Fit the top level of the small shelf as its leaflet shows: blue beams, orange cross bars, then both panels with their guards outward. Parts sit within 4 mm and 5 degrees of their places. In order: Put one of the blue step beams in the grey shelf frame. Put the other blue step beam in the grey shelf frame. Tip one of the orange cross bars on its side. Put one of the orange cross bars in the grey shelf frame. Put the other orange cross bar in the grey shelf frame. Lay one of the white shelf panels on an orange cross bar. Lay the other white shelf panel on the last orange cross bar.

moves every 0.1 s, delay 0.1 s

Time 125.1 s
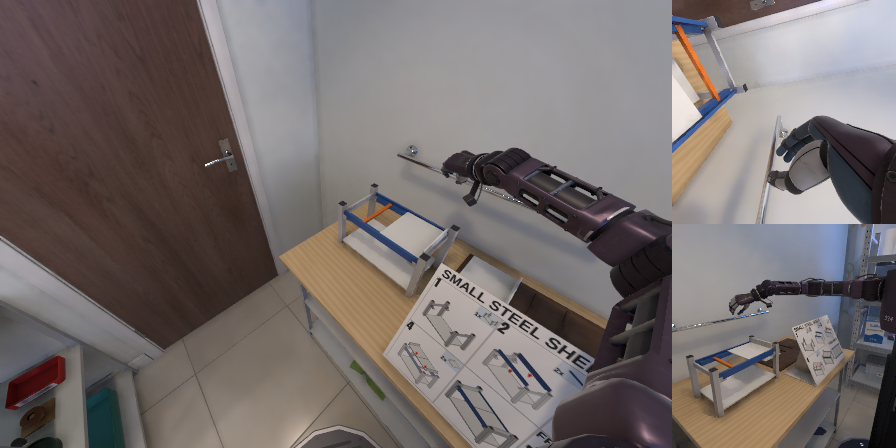C542 R584582393537576554440475576020t513523605i517556605m503556605r489556602l477558592e601554287

B561532450
B558531453
B554530456
B549527460
B545525463
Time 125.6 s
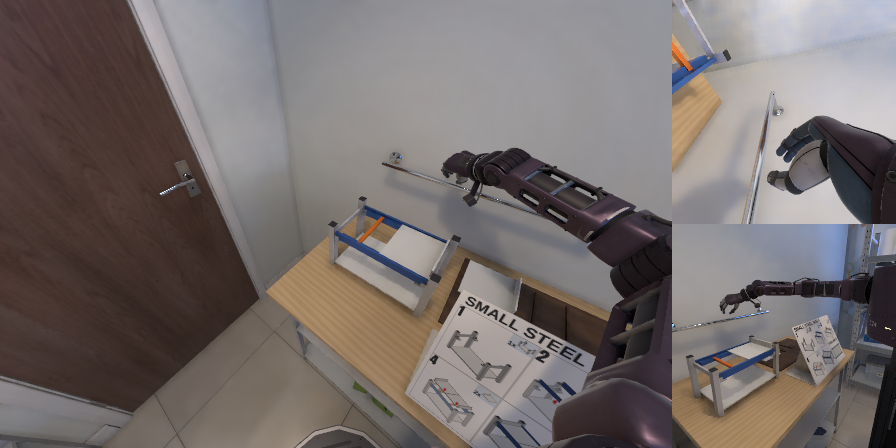C542 R583582393537576554440475576020t513523605i517556605m503556605r489556602l477558592e600554288

B539521468
B533518474
B526515479
B519511484
B511507490
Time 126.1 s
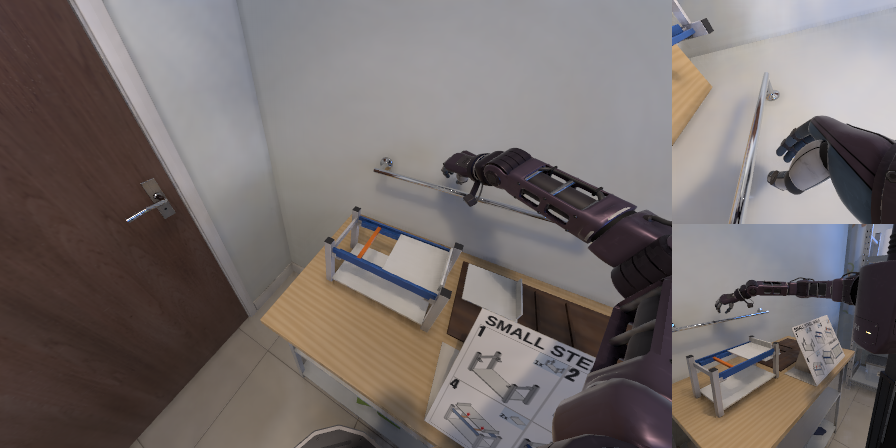C542 R584582392537576554440475576020t513523605i517556605m503556605r489556602l477558592e600554287

hold
hold
hold
hold
hold
